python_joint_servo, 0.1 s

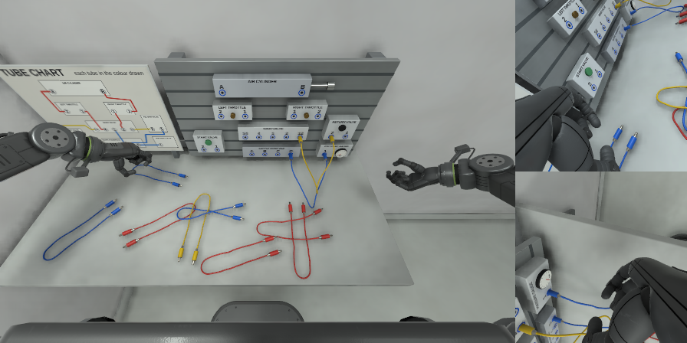R joints 55 80 -78 79 147 -54 91, 508 -403 154, 53 85 -2, -5 0 -100, 14, tips 14 21 90, 14 59 92, 6 36 62, -9 34 56, -18 33 50. L joints 92 79 -107 98 118 -42 -42, 494 347 162, 1 -9 -100, -69 72 -7, 14, tips 14 -21 91, 14 -58 91, 5 -36 63, -8 -34 56, -18 -33 50. Torso joints 711. Base. Head 0 52. Camera 128 0 615, 62 0 -78, 0 -100 0
right.servo_j([0.962, 1.399, -1.356, 1.374, 2.567, -0.946, 1.581])
right.gripper.move(0.014)
right.move_thumb(0.014, 0.021, 0.090)
right.move_index(0.014, 0.059, 0.092)
right.move_middle(0.006, 0.036, 0.062)
right.move_ring(-0.009, 0.034, 0.056)
right.move_little(-0.018, 0.033, 0.050)
left.servo_j([1.609, 1.375, -1.867, 1.707, 2.062, -0.739, -0.734])
left.gripper.move(0.014)
left.move_thumb(0.014, -0.021, 0.091)
left.move_index(0.014, -0.058, 0.091)
left.move_middle(0.005, -0.036, 0.063)
left.move_ring(-0.008, -0.034, 0.056)
left.move_little(-0.018, -0.033, 0.050)
torso.move(0.711)
base.move(0.000, 0.000, 0.000)
head.move(-0.001, 0.900)

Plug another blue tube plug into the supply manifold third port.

right.servo_j([0.989, 1.404, -1.382, 1.379, 2.572, -0.946, 1.582])
right.gripper.move(0.015)
right.move_thumb(0.014, 0.020, 0.090)
right.move_index(0.014, 0.058, 0.091)
right.move_middle(0.006, 0.037, 0.062)
right.move_ring(-0.009, 0.034, 0.055)
left.servo_j([1.372, 1.200, -1.721, 1.435, 2.158, -0.688, -0.629])
left.gripper.move(0.015)
left.move_thumb(0.014, -0.020, 0.091)
left.move_ring(-0.008, -0.034, 0.055)
torso.move(0.709)
head.move(-0.002, 0.897)
